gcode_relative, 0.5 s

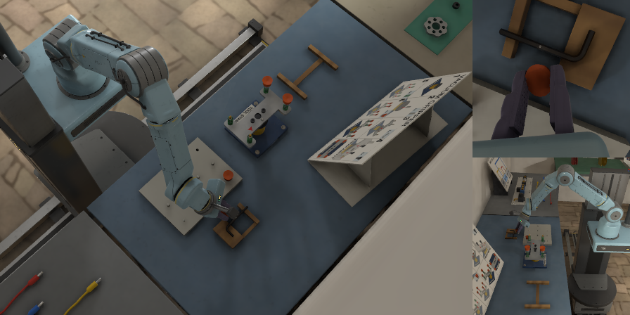R 46 -630 844, 29 -47 -84, -86 -52 -1, 22. Base. Camera -267 -946 2387, 28 25 -93, 70 -72 2

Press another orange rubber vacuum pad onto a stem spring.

G91 G1 X64.0 Y52.0 Z75.3 A0.2 B-0.1 C3.2 S0.0
